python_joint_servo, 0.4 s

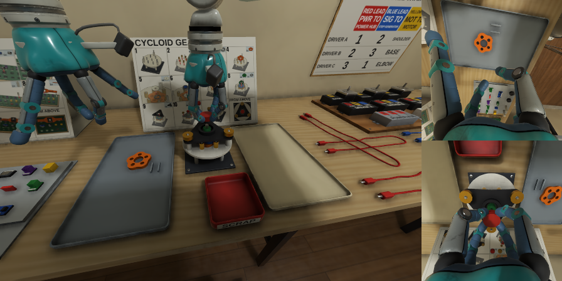R joints 81 29 -77 89 84 -84 30, 456 -57 127, 1 0 -100, 71 70 1, 21, tips 0 -17 123, 17 0 122, 0 18 123, -19 0 122. L joints 77 48 -73 107 -94 87 -54, 427 156 160, 0 0 -100, -61 -79 0, 22, tips 0 18 123, 92 0 112, 0 -18 123, -91 0 113. Torso joints 458. Base. Head -10 38. Camera 162 -15 284, 77 -14 -62, -18 -98 0
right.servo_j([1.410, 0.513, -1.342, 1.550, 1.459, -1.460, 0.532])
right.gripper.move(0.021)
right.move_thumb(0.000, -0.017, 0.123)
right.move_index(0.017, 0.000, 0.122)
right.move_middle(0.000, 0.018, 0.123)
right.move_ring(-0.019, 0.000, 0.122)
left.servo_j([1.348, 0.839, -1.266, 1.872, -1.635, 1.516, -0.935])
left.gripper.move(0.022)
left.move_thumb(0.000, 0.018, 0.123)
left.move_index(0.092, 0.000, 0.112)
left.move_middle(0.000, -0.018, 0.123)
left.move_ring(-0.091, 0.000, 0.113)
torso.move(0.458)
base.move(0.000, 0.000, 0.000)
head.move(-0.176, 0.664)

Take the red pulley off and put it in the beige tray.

right.servo_j([1.407, 0.534, -1.338, 1.576, 1.461, -1.465, 0.549])
right.gripper.move(0.007)
right.move_thumb(0.000, -0.003, 0.116)
right.move_index(0.001, 0.000, 0.113)
right.move_middle(0.000, -0.002, 0.113)
right.move_ring(0.000, 0.000, 0.112)
left.servo_j([1.349, 0.838, -1.266, 1.873, -1.635, 1.516, -0.934])
left.move_index(0.096, 0.000, 0.108)
left.move_middle(0.000, -0.017, 0.123)
left.move_ring(-0.095, 0.000, 0.109)
